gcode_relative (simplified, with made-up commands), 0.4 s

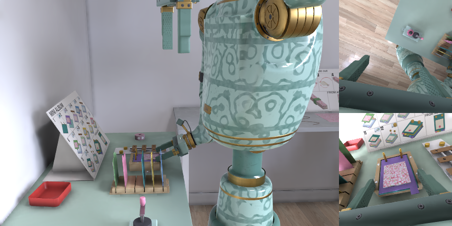R 245 -286 830, 90 -19 -39, -20 -98 0, 92. L 332 318 1292, 0 0 -100, 0 -100 0, 110. Base. Camera 495 935 1321, -23 -94 -25, -97 24 -1

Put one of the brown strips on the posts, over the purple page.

T1 G91 G1 X-0.5 Y0.2 Z8.4 A0.2 B1.0 C0.0 S92.2
